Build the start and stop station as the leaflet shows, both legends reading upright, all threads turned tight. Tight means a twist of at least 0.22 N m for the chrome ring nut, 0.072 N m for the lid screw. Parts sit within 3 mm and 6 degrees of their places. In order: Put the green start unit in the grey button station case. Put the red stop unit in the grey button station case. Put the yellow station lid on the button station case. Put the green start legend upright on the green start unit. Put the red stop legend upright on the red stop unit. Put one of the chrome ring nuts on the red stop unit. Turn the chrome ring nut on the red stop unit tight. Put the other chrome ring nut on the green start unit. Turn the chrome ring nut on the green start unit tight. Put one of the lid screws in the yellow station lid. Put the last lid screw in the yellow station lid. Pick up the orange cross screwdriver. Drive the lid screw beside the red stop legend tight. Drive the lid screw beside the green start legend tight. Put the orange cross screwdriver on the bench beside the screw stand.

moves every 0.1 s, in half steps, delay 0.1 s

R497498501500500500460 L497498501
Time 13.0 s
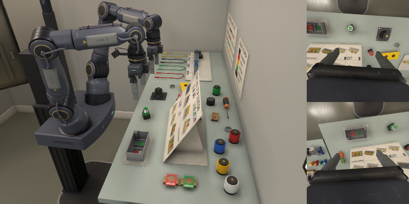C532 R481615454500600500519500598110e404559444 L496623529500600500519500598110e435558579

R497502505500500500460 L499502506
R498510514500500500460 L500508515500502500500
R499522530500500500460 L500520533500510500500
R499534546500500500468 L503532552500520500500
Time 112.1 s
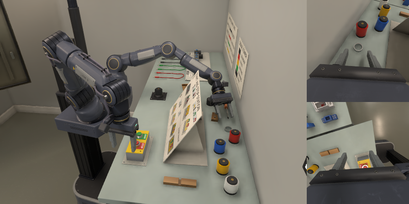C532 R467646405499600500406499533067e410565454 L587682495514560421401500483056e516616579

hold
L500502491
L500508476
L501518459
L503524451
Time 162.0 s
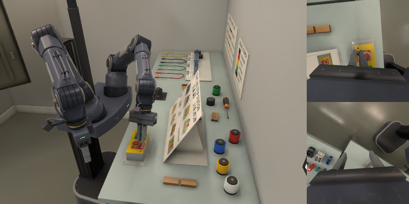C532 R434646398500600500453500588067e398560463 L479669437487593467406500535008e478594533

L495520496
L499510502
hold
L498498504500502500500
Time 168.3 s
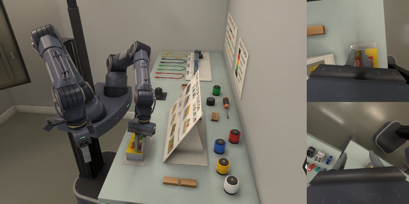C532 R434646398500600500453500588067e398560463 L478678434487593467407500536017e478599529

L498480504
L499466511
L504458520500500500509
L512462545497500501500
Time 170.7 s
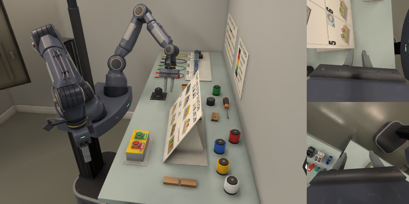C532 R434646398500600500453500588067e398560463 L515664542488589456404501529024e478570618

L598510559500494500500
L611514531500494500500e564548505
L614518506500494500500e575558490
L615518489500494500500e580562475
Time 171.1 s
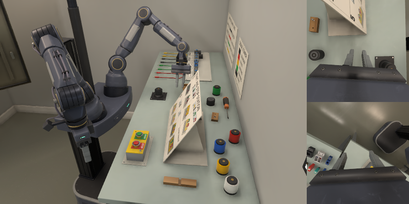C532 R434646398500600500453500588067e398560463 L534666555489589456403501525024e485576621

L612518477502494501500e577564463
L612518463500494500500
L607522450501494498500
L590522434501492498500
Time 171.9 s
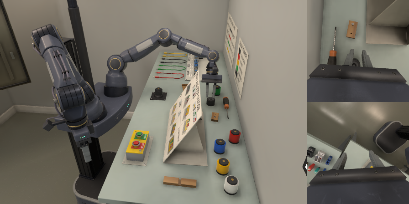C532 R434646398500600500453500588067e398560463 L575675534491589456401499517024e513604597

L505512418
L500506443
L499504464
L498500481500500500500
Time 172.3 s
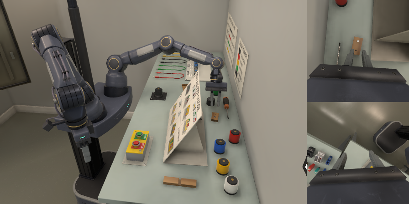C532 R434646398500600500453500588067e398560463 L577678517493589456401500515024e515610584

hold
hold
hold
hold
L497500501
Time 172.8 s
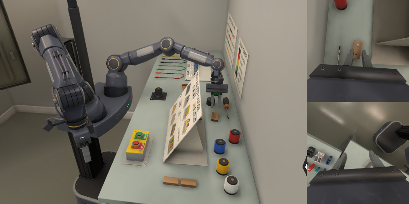C532 R434646398500600500453500588067e398560463 L577678515493589456401500515024e515611581

L497504492
L497510483
L494520471
L494526466498500499500
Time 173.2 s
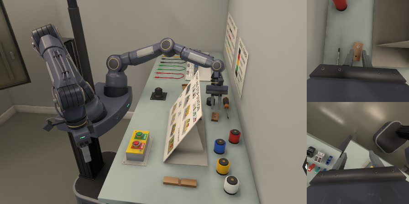C532 R434646398500600500453500588067e398560463 L577680512493589456401499515024e515612580

L494532471
L496530485
L497522497
L498514499
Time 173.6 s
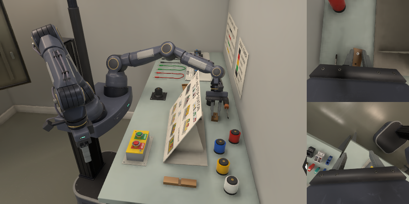C532 R434646398500600500453500588067e398560463 L576686507493589455401500515024e516616576

L499506502
hold
hold
L498498504500500500476
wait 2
L497498501
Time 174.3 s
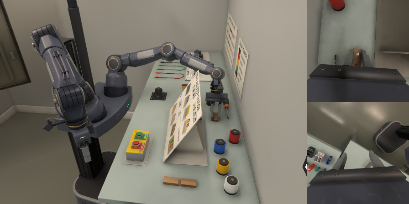C532 R434646398500600500453500588067e398560463 L576688507493589455401500515024e516617576

hold
hold
hold
hold
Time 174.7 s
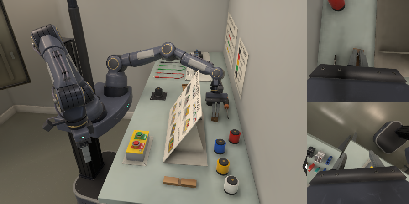C532 R434646398500600500453500588067e398560463 L576688507493589455401500515008e516617576

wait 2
L499486502
L498474504
L498458519e498480519
L494450537
L493444567
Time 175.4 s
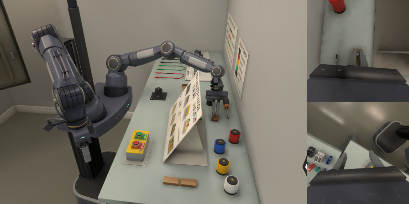C532 R434646398500600500453500588067e398560463 L576683508493589455401500515008e516614577

L489448592
L487450609
L483452609
L470452603
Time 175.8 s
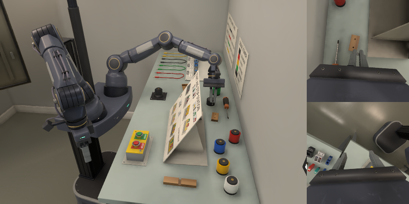C532 R434646398500600500453500588067e398560463 L574672525493589455401500515008e513603592

L452454595
L429456577e441434576
L407458558500502500500e429430568
L392466529500504500500e427434548
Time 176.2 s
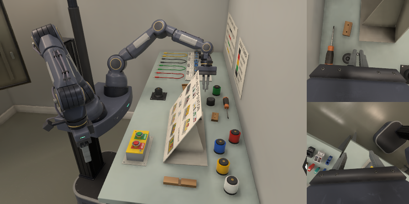C532 R434646398500600500453500588067e398560463 L565663544493589455401500515008e503589609

L383472510502508501500e428438533
L379476490502514501500
L380482478500518500500
L386488461499520502500
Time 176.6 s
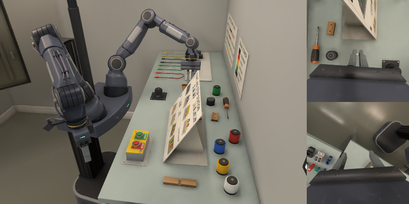C532 R434646398500600500453500588067e398560463 L542657548491589456402501520008e488576617

L392492448499520502500
L400498434499520502500
L405504423500520500500
L416508415500520500500e520504467
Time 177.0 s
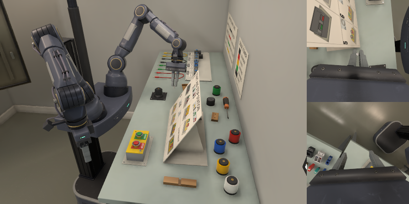C532 R434646398500600500453500588067e398560463 L520656538485589457406500534008e480570615

L424512408500520500500
L431514406499518502500
L430514404499518502500
L432514405498520499500
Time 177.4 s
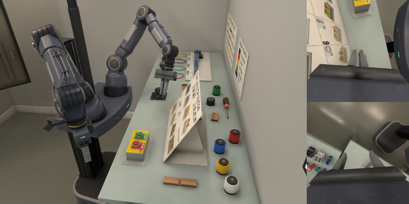C532 R434646398500600500453500588067e398560463 L503658519479589460412500547008e486571606

L431516402498520499500
L433516403498520499500e530522415
L433516403500518500500e526526411
L433514405498516499500
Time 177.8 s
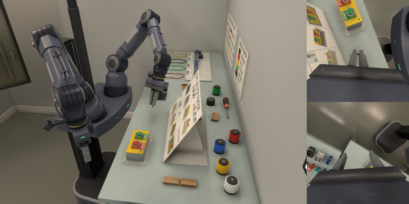C532 R434646398500600500453500588067e398560463 L489662498473589464419500559008e492575589

L434516408498516499500
L439520412498512499500
L448524426500506500500
L458530443
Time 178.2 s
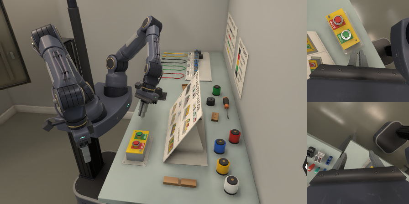C532 R434646398500600500453500588067e398560463 L476666479470589467426500568008e493580570

L471532462
L485528480
L494520495
L501508503
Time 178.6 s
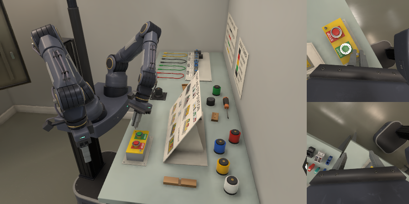C532 R434646398500600500453500588067e398560463 L469672470469589467427500568008e492583558

hold
hold
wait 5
L501500503
L501504503499500502500e512510503
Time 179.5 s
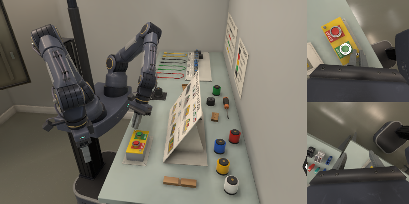C532 R434646398500600500453500588067e398560463 L469673470469589467427500568008e492584558

L499506502
L498508504
L497508503
L498510504
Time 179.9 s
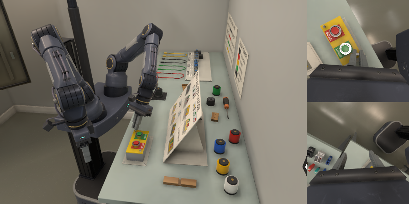C532 R434646398500600500453500588067e398560463 L470675470468589467427499568008e493585558

L499510502
L499510502
L499508502
L498508504
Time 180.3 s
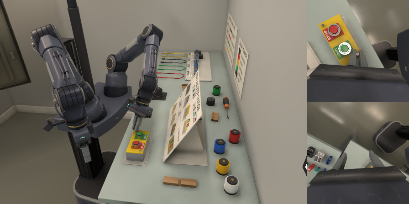C532 R434646398500600500453500588067e398560463 L470677470468589467427499568008e494586557

L498508504
hold
L499498502
hold
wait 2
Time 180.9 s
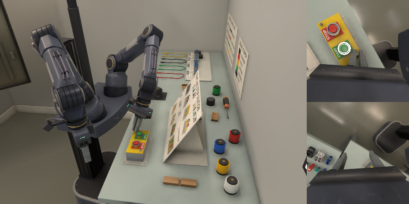C532 R434646398500600500453500588067e398560463 L470678470468589467427500568008e494587557

hold
hold
L499498502498500499510
L499498502498500499506
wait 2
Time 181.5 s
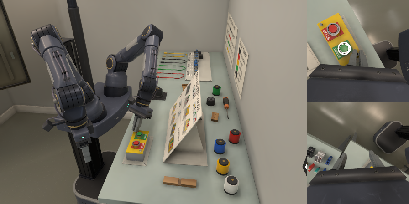C532 R434646398500600500453500588067e398560463 L470678470469589466427500568011e494587557

hold
hold
L498496504
L498486504
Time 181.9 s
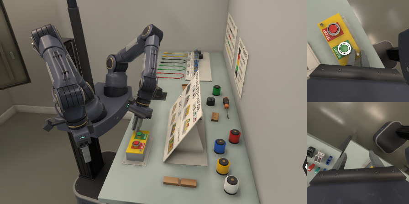C532 R434646398500600500453500588067e398560463 L470678470469589466427500568014e494587557

L500474504
L506462511
L514456526500504500525
L527462552500512500500
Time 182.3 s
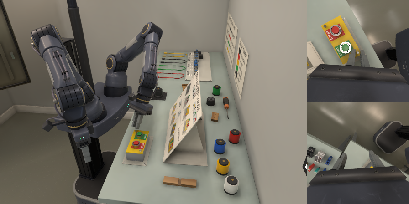C532 R434646398500600500453500588067e398560463 L471672471469589466427500568014e493584559

L543470575500522500500
L553478591500534500500e535510576
L553482595496546498500
L554486598489556495500
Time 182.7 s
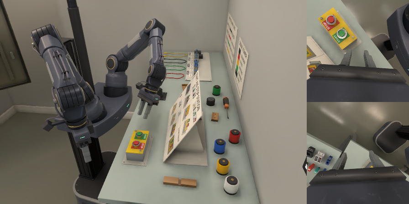C532 R434646398500600500453500588067e398560463 L480667486463589472441501581039e497583573

L553486595484562492500
L555486596482562487500
L556488594481562484500e513514577
L558488595482562483500e507514576
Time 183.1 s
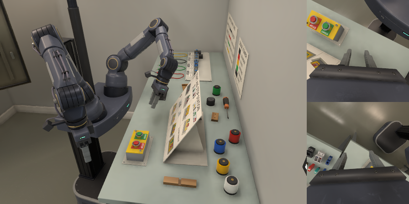C532 R434646398500600500453500588067e398560463 L492664505459589479480514597039e502585589

L558490593482562481500e500510571
L558488593481560478500e491502568
L561488592483560475500e484500568
L565492587484558473500
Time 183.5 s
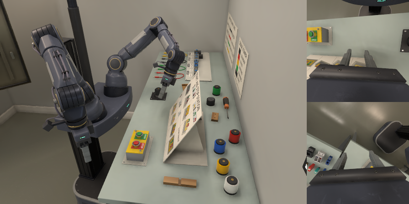C532 R434646398500600500453500588067e398560463 L504662525464592483525527593039e502587605

L571494581485556471500
L579496576486556469500
L585500570490556469500
L592504562497554468500e503516526
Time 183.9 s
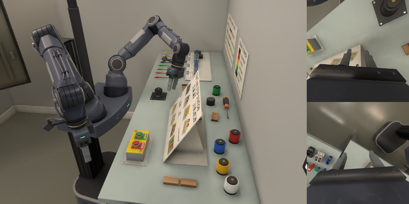C532 R434646398500600500453500588067e398560463 L520661541477596485565527571039e498587617

L599506557503554469500e512522512
L603510550507552470500e519524502
L605512540509552471500e521526492
L609514531510552469500e526530486
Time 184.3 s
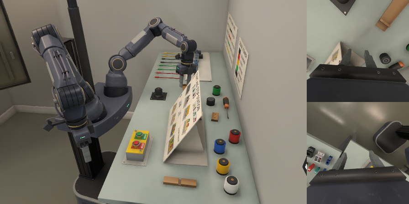C532 R434646398500600500453500588067e398560463 L541662552494600492591509541039e500591621

L611516516510550469500
L616518503510552469500
L613520488509550471500
L607520472506542477500
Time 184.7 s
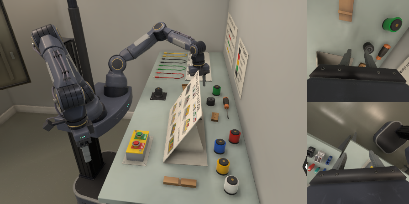C532 R434646398500600500453500588067e398560463 L564666555513599497599487506039e506598617

L604522460505532480500e545554437
L594522449501518487500e541558424
L582522446502510492500e536558413
L562516452
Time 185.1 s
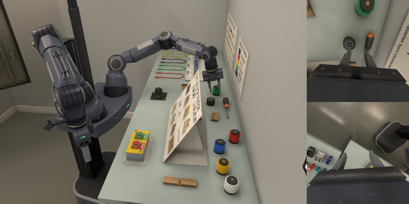C532 R434646398500600500453500588067e398560463 L585671547523597497596477486039e514608604

L547512460
L530506474
L516504485
L507502494
